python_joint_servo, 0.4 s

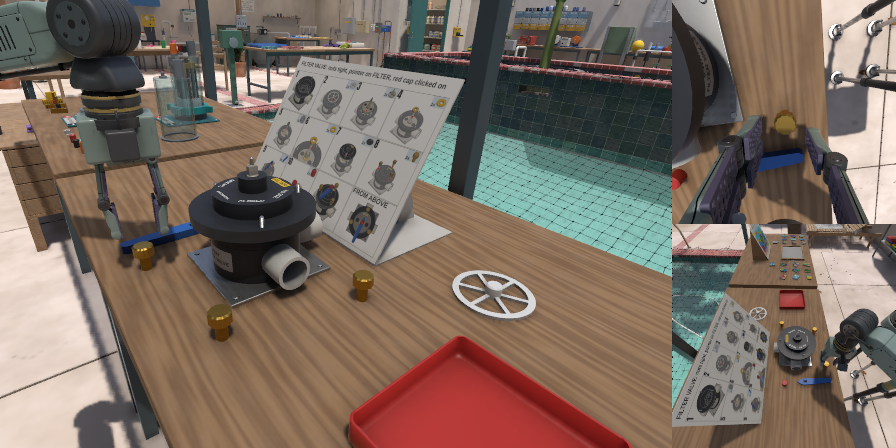R joints -92 105 58 135 56 100 -132, 493 91 76, 0 0 -100, -99 15 0, 45. Torso joints 568. Camera 395 -466 331, 56 69 -45, 79 -62 3
arm.servo_j([-1.603, 1.841, 1.017, 2.350, 0.984, 1.744, -2.301])
arm.gripper.move(0.045)
torso.move(0.568)

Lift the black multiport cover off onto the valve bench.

arm.servo_j([-1.564, 1.890, 0.963, 2.162, 0.945, 1.847, -1.466])
arm.gripper.move(0.056)
